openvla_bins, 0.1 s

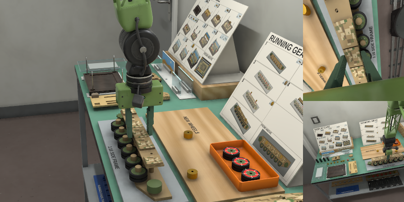R -31 87 1117, 0 92 39, -97 9 -23, 42. Base. Camera 580, 0 -92 -39

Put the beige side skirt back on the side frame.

128 129 129 128 128 128 78 128 128 128
